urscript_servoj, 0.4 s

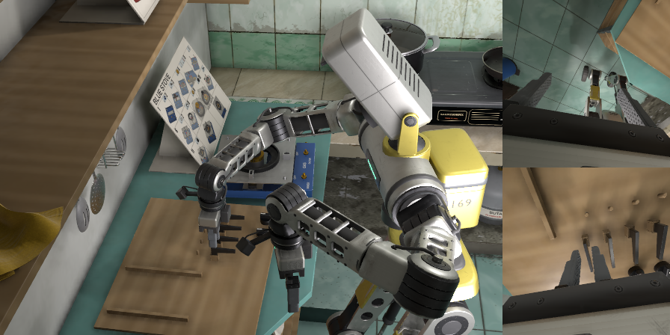R joints 63 34 -70 91 -114 93 69, 480 -156 83, 3 0 -100, -28 -96 -1, 20. L joints 146 59 -125 121 -60 90 -127, 340 250 321, 0 0 -100, 0 -100 0, 110. Torso joints 415. Base. Camera 467 1188 1338, -6 -79 -61, -99 11 -5
servoj([1.0993, 0.5902, -1.2223, 1.5874, -1.9875, 1.6261, 1.1959]) # right
rq_move(209) # right
servoj([2.5436, 1.0336, -2.1863, 2.1103, -1.0550, 1.5713, -2.2134]) # left
rq_move(0) # left
set_torso([0.415])
set_base([0.000, 0.000, 0.0000])

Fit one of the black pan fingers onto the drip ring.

servoj([1.0651, 0.5823, -1.2405, 1.5592, -2.0175, 1.5795, 1.1846]) # right
